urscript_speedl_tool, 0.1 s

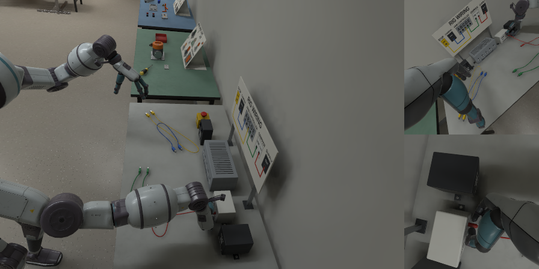R 191 1049 678, 35 62 71, 4 74 -67, 8, tips 25 38 134, 26 79 136, 9 54 93. L -264 780 1162, 0 100 0, -100 0 9, 119, tips 21 14 152, 30 -130 154, 6 -130 154. Base. Camera 1885, 9 65 75, 99 -14 0

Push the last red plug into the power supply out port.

speedl(in_tool([-0.002, 0.001, -0.025, 0.00, 0.00, 0.00]), a=5) # right
rq_move(234) # right
set_thumb([-0.001, -0.020, 0.000]) # right
set_index([0.000, 0.016, 0.000]) # right
set_middle([0.000, 0.000, 0.000]) # right
speedl(in_tool([0.000, 0.000, 0.000, 0.00, 0.00, 0.00]), a=5) # left
rq_move(0) # left
set_thumb([0.000, 0.000, 0.000]) # left
set_index([0.000, 0.000, 0.000]) # left
set_middle([0.000, 0.000, 0.000]) # left
set_base([0.000, 0.000, 0.00])
